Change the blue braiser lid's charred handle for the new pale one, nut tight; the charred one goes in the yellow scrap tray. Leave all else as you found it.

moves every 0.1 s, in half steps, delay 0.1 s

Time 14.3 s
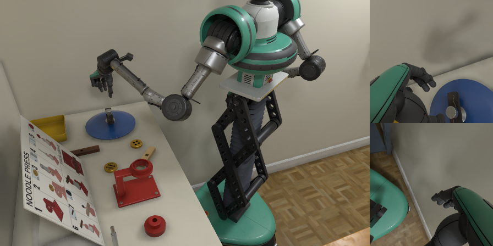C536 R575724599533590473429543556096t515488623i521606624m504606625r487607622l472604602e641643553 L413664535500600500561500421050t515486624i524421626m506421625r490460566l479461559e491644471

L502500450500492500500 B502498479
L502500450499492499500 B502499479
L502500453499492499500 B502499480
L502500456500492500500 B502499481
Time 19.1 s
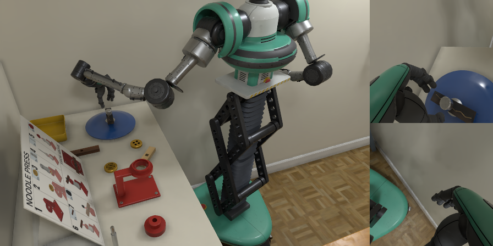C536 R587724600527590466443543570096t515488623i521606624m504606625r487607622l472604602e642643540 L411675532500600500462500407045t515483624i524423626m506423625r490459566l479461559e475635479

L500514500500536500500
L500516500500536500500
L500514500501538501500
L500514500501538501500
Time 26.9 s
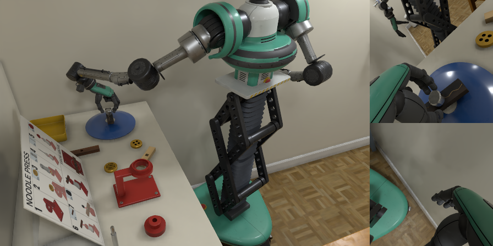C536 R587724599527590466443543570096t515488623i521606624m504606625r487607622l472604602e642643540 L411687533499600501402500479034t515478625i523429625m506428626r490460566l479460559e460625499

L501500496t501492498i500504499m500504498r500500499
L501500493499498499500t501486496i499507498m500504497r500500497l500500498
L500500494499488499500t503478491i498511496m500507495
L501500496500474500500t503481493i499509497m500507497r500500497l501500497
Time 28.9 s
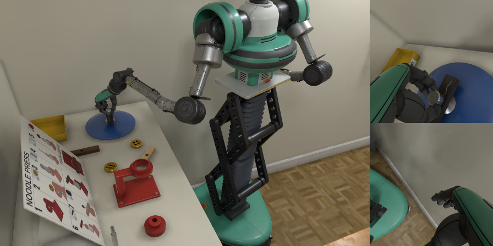C536 R587724599527590467443543570096t515488623i521606624m504606625r487607622l472604602e642643540 L412686531501600501600499491018t515469624i525434625m505438624r490458556l478458551e503653480

L499500507497390500500
L497498506497390500500
L495498506500392500500
L495498506499420501500
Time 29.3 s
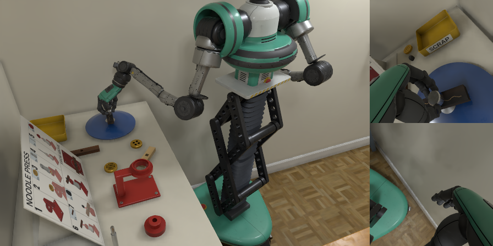C536 R588724600527590467443543570096t515488623i521606624m504606625r487607622l472604602e642643540 L413686531500600501582499557018t515469624i524434625m506438624r490458556l478458551e501658497

hold
L494498503500490500500
hold
L494498503500500500500t508477491i498513496
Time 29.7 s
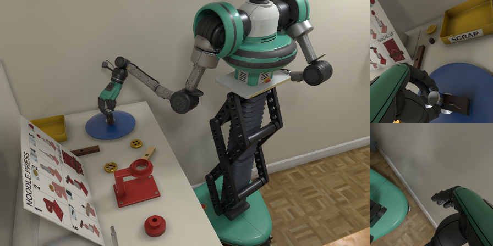C536 R588724600527590466443543570096t515488623i521606624m504606625r487607622l472604602e642643540 L413686532500600500557500582018t514469624i524434625m506437624r490457556l478458551e498658508

L494498503500502500500t503489497i499506499m500504499
L494498503500504500500t500501500i500499500m500499500
L494498503500514500500
L496500502500528500500t500501500i500498500m500498500
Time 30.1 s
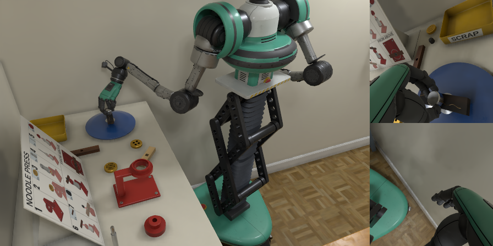C536 R588724600527590466443543570096t515488623i521606624m504606625r487607622l472604602e642643540 L413686532500600500558500581020t513470624i524434625m506437625r490457556l478458551e497658508

L499500501501556501500t501501500i500498500m500498500
L500500500501586501500t501503500i500496500m500497500
L501500499501604501500t501507500i500495500m500494500r500501502l500502504
L501500499503608500500t501506500i500497500m500494500r500502506l500501503
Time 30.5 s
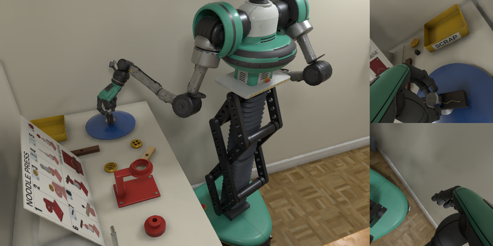C536 R587724600527590466443543570096t515488623i521606624m504606625r487607622l472604602e642643540 L412687532500600500589500545027t514474624i524430625m506432625r490457556l478458551e503657492

L500500497503610500500m500496500r500500505l501502506
L500500497503610500500r500501503l501501504
L500498497503608500500r500500502l500500503
L500498497504608501500r500500502l500500502
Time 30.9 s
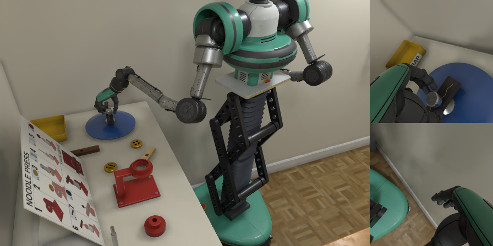C536 R587724600527590466443543570096t515488623i521606624m504606625r487607622l472604602e642643540 L412687532501600499595499468036t515479624i524428625m506428625r490459562l479461557e502647472

L497498497504608501500r500500502
L497498497503608500500r500500502l501500502
L496498499503608500500r500500502
L496498502503610500500r500500502
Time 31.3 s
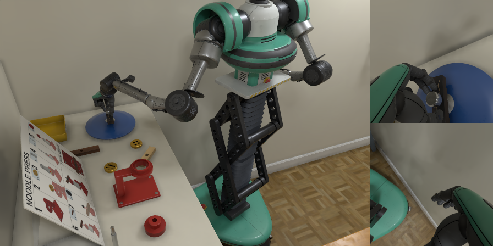C536 R587724600527590466443543570096t515488623i521606624m504606625r487607622l472604602e642643540 L412687532500600499553499415036t515479624i524428625m506428625r490459564l478461558e493637465

L496498502503610500500l500501501
L496496502503610500500r500501501
L496496502503610500500
L497496503501608499500
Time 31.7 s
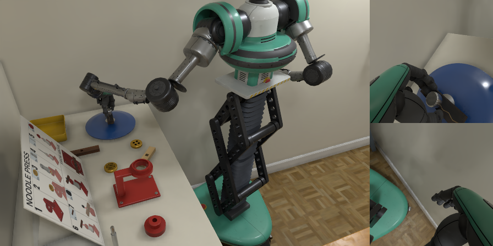C536 R587724600527590466443543570096t515488623i521606624m504606625r487607622l472604602e642643540 L412687532500600499477499403036t515479624i524428625m506428625r490459566l479461560e476630472

L499498501500608500500
L499498501500610500500
L497498503500608500500
L497496503500574500500
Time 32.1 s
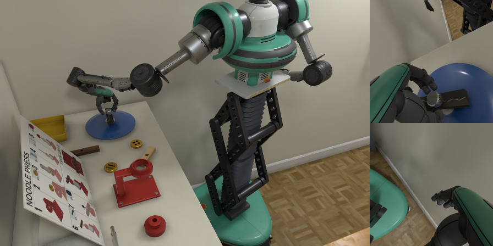C536 R587724600527590467443543570096t515488623i521606624m504606625r487607622l472604602e642643540 L411687532500600500415500447036t515479624i524428625m506428625r490460566l478461560e462625490

L499498501500532500500
hold
hold
Lt500499500i500502500m500501500
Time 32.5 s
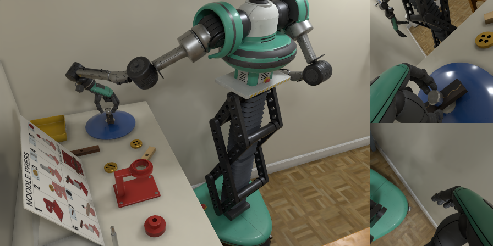C536 R587724600527590466443543570096t515488623i521606624m504606625r487607622l472604602e642643540 L411687532500600501402500478036t515479624i524428625m506428625r490460566l478461560e459624498

L501500501497498500500t500493500i500507500m500507500
Lt500489500i500511500m500511500
L503500500t500497500i500503500m500502500
L503498497500496500500t501495499i499503499m500500499r500500499l501499498
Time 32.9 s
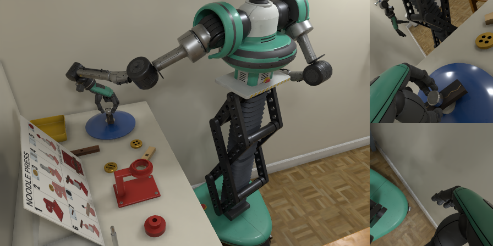C536 R587724600527590466443543570096t515488623i521606624m504606625r487607622l472604602e642643540 L411687533500600499403500477023t515471624i525433626m506434625r490460566l478461560e459624498

L501500496500484500500t502487495i498506497m500503497r500500497l501500497
L500500497500470500500t503477492i498511496m500509496
L501502499500442500500r500500497l501500497
L503500497500412500500t504477492i498514496m500511496r500500497
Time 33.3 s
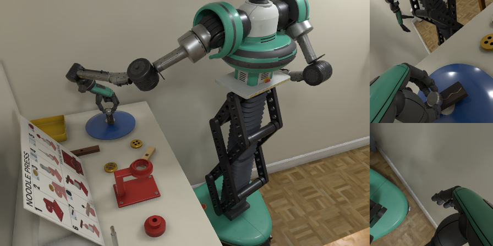C536 R587724600527590466443543570096t515488623i521606624m504606625r487607622l472604602e642643540 L411687532500600499406500467020t514469623i524434625m506434624r490460564l479461558e460624495

L504500496500394500500i498514496l501500497
L506500497500390500500t505477492i498514496r500500497l500500498
L504500498499388499500l500500498
L503500497499388499500t507476491r500499497l500500498
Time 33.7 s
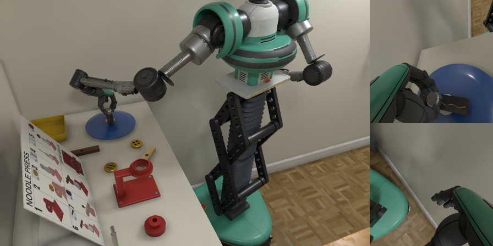C536 R587724600527590466443543570096t515488623i521606624m504606625r487607622l472604602e642643540 L412687532500600499448499414019t512470623i524435625m506436624r490460561l479461555e469626478

L504500496500390500500
L506500497500390500500
L504500498500390500500m499511496r500499498l500499499
L504500498500390500500
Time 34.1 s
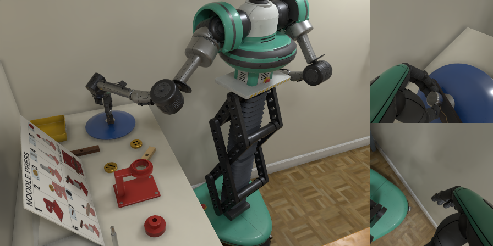C536 R587724600527590466443543570096t515488623i521606624m504606625r487607622l472604602e642643540 L412686532501600499525499403019t512469623i524435625m506435624r490459558l479461553e484630464

L506500500499390501500
L504500501497390500500t507477492i497515496r499499499l500499499
L502500504497390500500
L502500504499390501500
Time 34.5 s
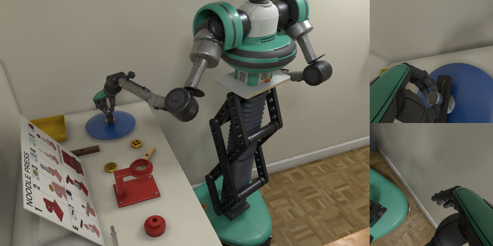C536 R587724600527590466443543570096t515488623i521606624m504606625r487607622l472604602e642643540 L412686532501600500586499449018t514468623i524434625m505436624r490459557l479460552e496637463

L502500504499390501500
L500500506499390499500
L499498507499390499500i498516495m501508497r500499499l500499500
L497498506499390499500
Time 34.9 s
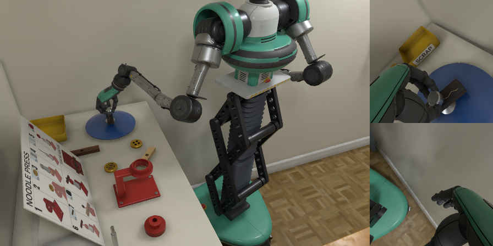C536 R588724600527590467443543570096t515488623i521606624m504606625r487607622l472604602e642643540 L412686532500600501597500525019t515469623i524434626m505437624r490458556l478459551e498650479

L497498506497394500500
L497498506497428500500
L497498506
hold
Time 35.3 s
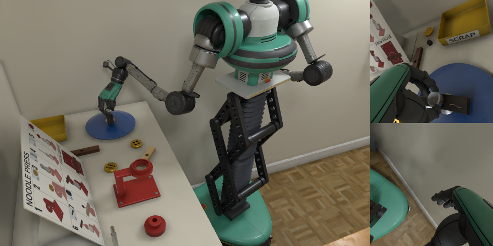C536 R587724600527590466443543570096t515488623i521606624m504606625r487607622l472604602e642643540 L412686532499600501557500582019t513470623i525435625m506437624r490457556l478458551e493656501

hold
Lt504486496i498508498m500505498
L497498506499502499500t500499500i500501500m500501500
L496498504499510499500t500501500i500499500m500499500
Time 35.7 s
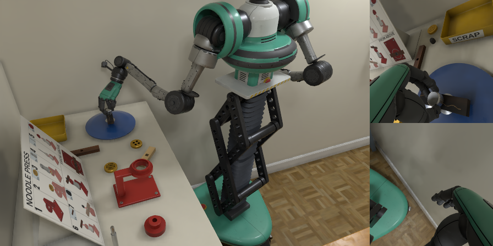C536 R588724599527590467443543570096t515488623i521606624m504606625r487607622l472604602e642643540 L412686532499600500556500583019t513470623i525435625m506437624r490457556l478458551e493656501

L497498503501524499500t500501500i500499500m500499500
L499500501501548499500t501502500i500498500m500498500
L501500501500578500500t501502500i500497500m500498500
L501500499501600501500t501506500i500494500m500494500r500501502l500501501
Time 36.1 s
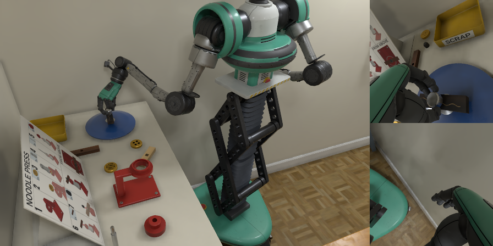C536 R587724600527590466443543570096t515488623i521606624m504606625r487607622l472604602e642643540 L412686532500600500570500571024t513472624i525433626m506434625r490457556l478458551e494655496

L501500499503608500500t501506500i499496500m500493500r500502506l501502505
L501500499503610500500m501495500r500501504l501501504
L501500499501610501500m500499500r500502504l501501506
L500498497501610501500r500501505
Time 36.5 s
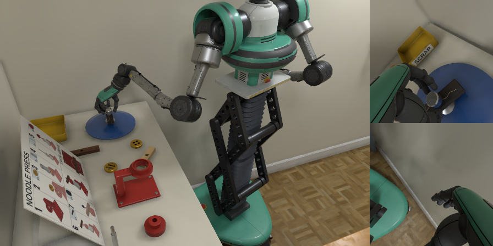C536 R587724600527590466443543570096t515488623i521606624m504606625r487607622l472604602e642643540 L412686532501600499600499494036t514478624i524428626m506427625r490459560l478460555e499646471

L498498496503610500500m500501500l501501504
L497498497503610500500t501500501r500499503l500500502
L497500497503608500500r500500502l500500501
L496500499503608500500
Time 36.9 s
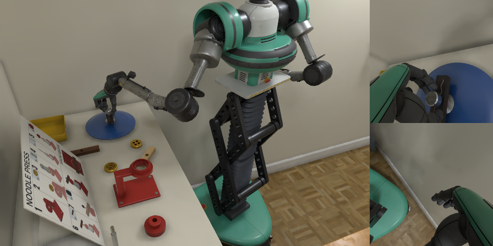C536 R587724600527590466443543570096t515488623i521606624m504606625r487607622l472604602e642643540 L413686532500600498566498425036t515479624i524428626m506428625r490460565l479461559e490630460

L494498500504610498500r500500501
L496498502504610498500
L497498503503610500500
L497498503503610500500
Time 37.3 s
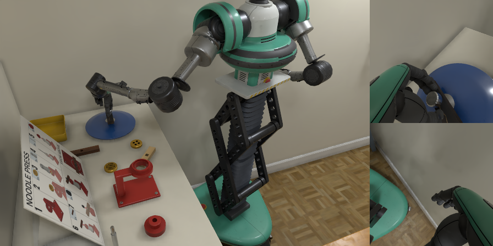C536 R587724600527590466443543570096t515488623i521606624m504606625r487607622l472604602e642643540 L412687532500600499503499400035t515478625i524428626m506428625r490460566l478460559e479626465

L497496500503610500500
L497496500503610500500
L497498503500610500500
L499498504499610501500
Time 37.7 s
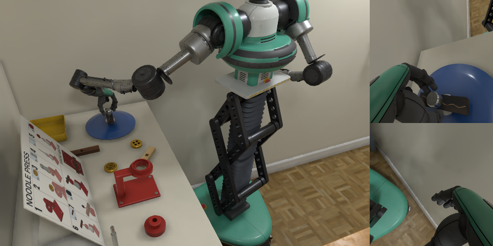C536 R587724600527590467443543570096t515488623i521606624m504606625r487607622l472604602e642643540 L411687532499600501431500428035t515478625i524428626m506428625r490460566l478460559e465623482

L499496504499586501500
L499498501499544499500
L500500500
hold
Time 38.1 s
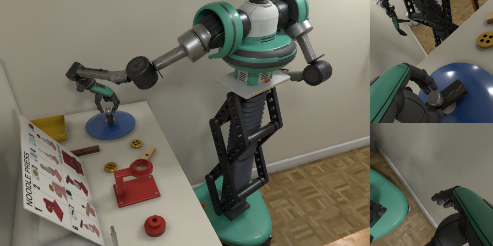C536 R587724600527590466443543570096t515488623i521606624m504606625r487607622l472604602e642643540 L411686533500600501403500478035t515478625i524428626m506428625r490460566l478460559e459623497

hold
Lt500493500i500507500m500505501
L501500501t500489500m500510501
L503500500499498501500t500494499i500507499m500511500
